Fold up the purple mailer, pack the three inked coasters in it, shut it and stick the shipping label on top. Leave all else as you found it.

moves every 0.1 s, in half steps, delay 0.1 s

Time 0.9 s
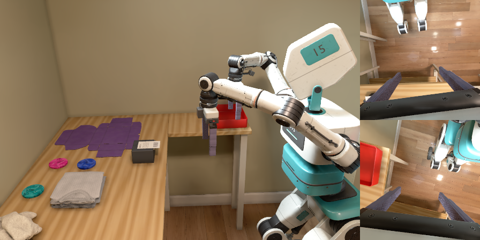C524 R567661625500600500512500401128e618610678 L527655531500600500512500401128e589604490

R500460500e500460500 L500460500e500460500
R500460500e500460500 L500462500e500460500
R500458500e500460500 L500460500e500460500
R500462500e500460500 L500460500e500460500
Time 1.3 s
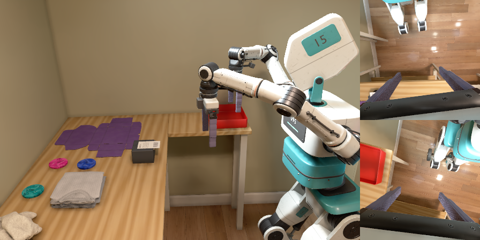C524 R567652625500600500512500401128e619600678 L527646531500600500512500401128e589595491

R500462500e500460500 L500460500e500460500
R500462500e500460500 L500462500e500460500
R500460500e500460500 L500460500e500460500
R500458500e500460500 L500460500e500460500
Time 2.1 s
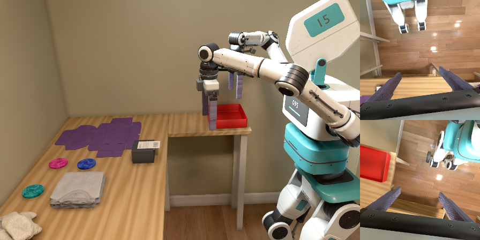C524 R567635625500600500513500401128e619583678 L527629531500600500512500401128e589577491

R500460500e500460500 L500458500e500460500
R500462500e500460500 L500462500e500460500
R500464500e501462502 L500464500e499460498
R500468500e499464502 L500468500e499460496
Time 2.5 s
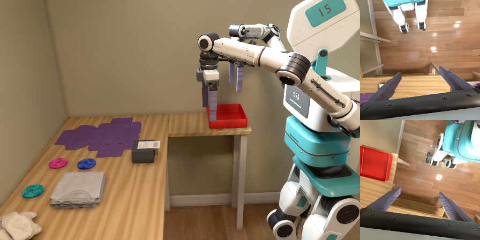C524 R567626625500600500512500401128e619574678 L527620531500600500512500401128e589569491

R500478500e499470502 L500478500e499468496
R500490500e501484502 L500490500e499482498
Re500496500
hold
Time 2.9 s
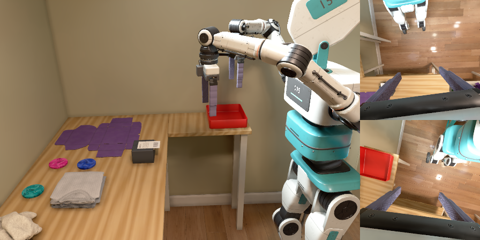C524 R567622625500600500512500401128e618568678 L527616531500600500512500401128e589562490

hold
hold
R499502496496504499460 L497502505504496501460
R496526472474528491460 L480516533525470499460
R492548446450554479460 L464530561549442498460
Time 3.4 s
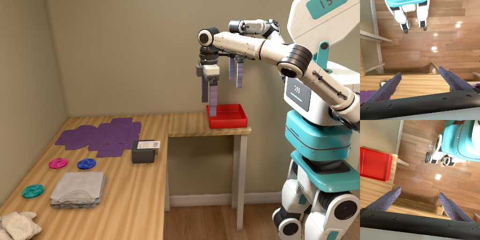C524 R567623624501600496509496400128e618568679 L527616532499600504516504401128e589562490

R487550433440564472500 L456530569558428493500
R482540432441566469460 L455516565561426486460
R479530435444566464460 L456502557559426481460e494528452
R474524439447566461460 L453494547558426477460e499524452
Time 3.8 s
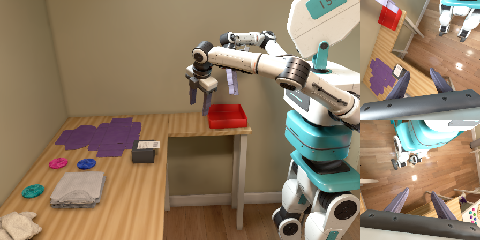C524 R564633610509587452458460419065e617583686 L517621546494590544564537433057e586569480

R465518446450566456460 L450486535558428470460e499528452
R461516451451564452465 L447482526557430467472e499530454
R457518459454562449500 L445480512556432465500e502528456
R453520466455560445500 L444478502557434460500e505526459
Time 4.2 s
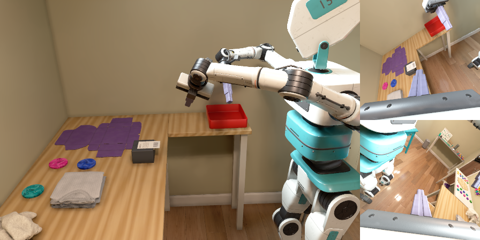C524 R556637598502560420414461468000e618601691 L506618553481568571594533494000e585575471

R450526473456558442500 L442478488557436458500
R448532478457556440500 L440482480556438456500
R447538482459554437500 L442490473557440454500
R444542487460554435500e507548496 L447496468559442452500
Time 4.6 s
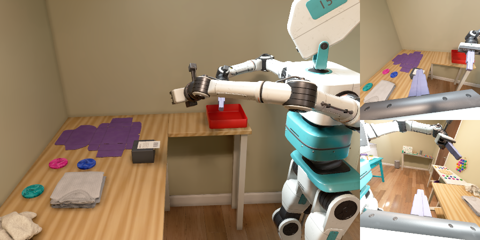C524 R545643593485533407401503517000e621616692 L493614551461544581589493546000e586580462

R439544491460554435500e506564492 L453506466558444450500
R433542492460552435500 L457518467558446450500
R426540497458552435500 L463534467558448448500
R418536499458554435500 L472546469556448444500
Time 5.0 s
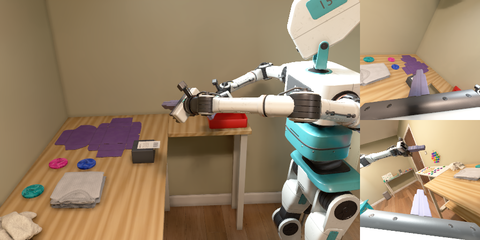C524 R531653591460517410429557542000e621627691 L483617543441527576551439561000e587586456

R409526502457554438500 L482560466554448442500
R404518505455554440500 L489570464553448445500
R413520501460548443500 L496576459547450449500
R427522494466542447500 L505574459541454455500
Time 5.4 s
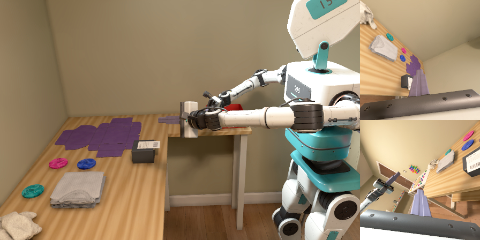C524 R512659591435514426482593533000e615636687 L480631536425528561496407538000e588592452

R436530489465540446500e438490481 L510578455541454455500
R444546481464542435500e433502470 L518590449544448452500
R448562471464544427500e425512457 L524594447547440449500
R449566469466548427500e421520444 L525586449548436451500
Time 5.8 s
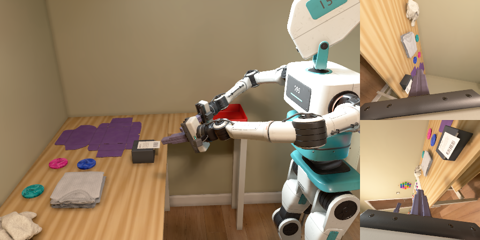C524 R498667587424529442532594505000e601635682 L483650525418540541455411497000e590601447

R450566473467552429500 L526574455550434456500
R455562474469556430500 L529564462551432460500
R465556466472558431500 L530556468551430462500
R483550455474558433500 L532548474553428466500
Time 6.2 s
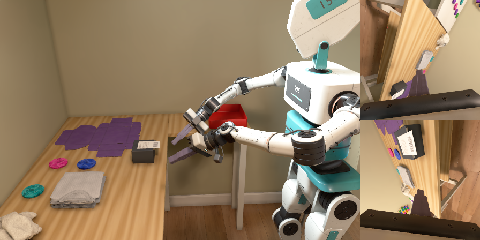C524 R488681580428558461569561462000e584640668 L489665516419556518446441440000e590613446

R505542446478560431500 L539546476551426466500e490526515
R529528435484562430500 L550546479549426467500e489522518
R554512428492560431500 L561546482544424466500e489520518
R577496428500556435500e448466378 L575548484542422465500e489522520
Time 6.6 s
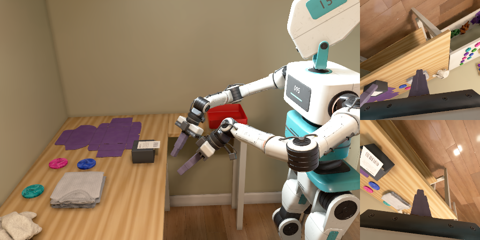C524 R490689567453585478563515424000e569643644 L499676511431572499482482403000e588620449

R575486443506544448500e463456402 L585544484537420464500e490522517
R545488468506524471500 L598540486532418461500e492520517
R518496489502510487500 L607536489526420461500e492518517
L614526490518422461500
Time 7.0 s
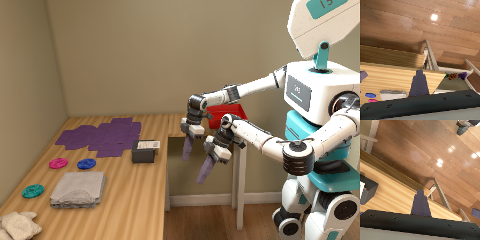C524 R503687556477597490543501410000e561637624 L519685508458590487540505409000e586625452

L596516493511436468500
L555506496505464480500
L520502498502486491500
hold
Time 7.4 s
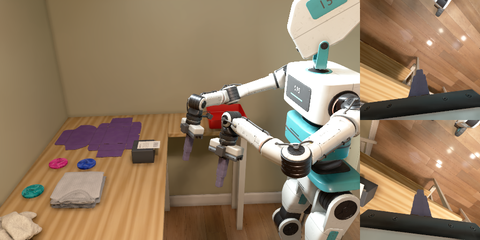C524 R503687556479597490542500409000e561636623 L535688506483597482572500431000e586628454

hold
L499500498
hold
L500500500 B502500497
B507500488
B516500474
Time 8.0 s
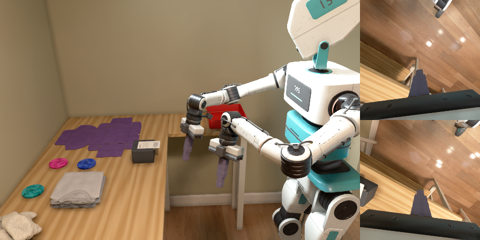C524 R503687557478597490542500409000e561636623 L535688507483597483572500431000e585628454

R497502503 B524499459
R497504503 L497502503 B532498446
R499502504 B537498437
L499500502 B541498432
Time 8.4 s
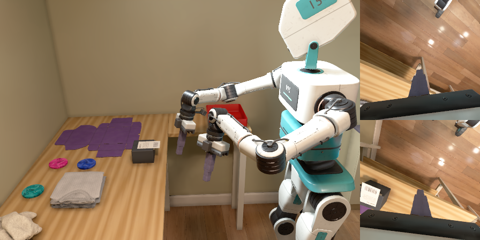C524 R494687574477597493531500405000e559636633 L521688520481597485564500423000e564628462

B542497429
B542497429
L501500502 B540497432
B536498439
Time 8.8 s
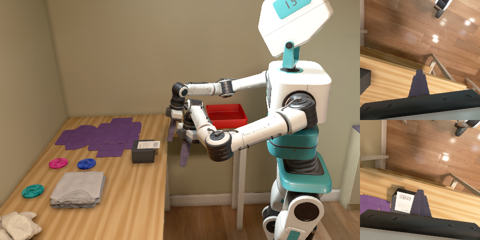C524 R483687608476597497511500401000e559636651 L497688549479597489546500411000e528628484

B530498448
B522499460
R501498498 L501498498 B514500475
B506500489
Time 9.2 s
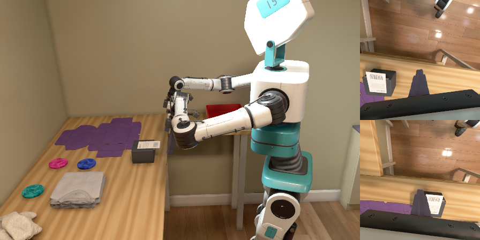C524 R479687634476597501494500400000e562636665 L484688575477597492531500405000e504628505

R498498494 L501498496 B506500496
B513500495
L498502501 B524500491
B534499486
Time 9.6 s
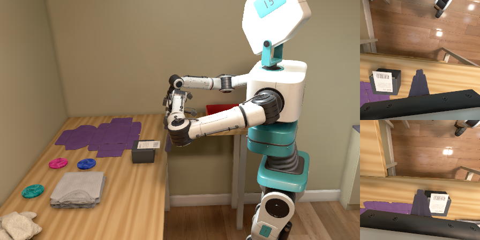C524 R478686638476597502492500400000e561636667 L481687579476597493528500404000e498628509

B544499481
B552499478
R501502502 B558499475
B562499473
